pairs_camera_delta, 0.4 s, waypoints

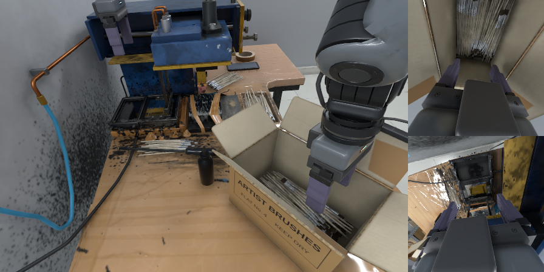R -241 -274 652, 7 76 65, -2 -65 76, 94. L 217 93 377, 13 80 58, 78 -44 44, 72. Camera 474, -7 -76 -65

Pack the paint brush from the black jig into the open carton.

R: position x=+0 y=+0 z=+0 | L: position x=-5 y=-55 z=-48 rotation rx=+2.8 ry=-1.5 rz=+1.5 grip=+22
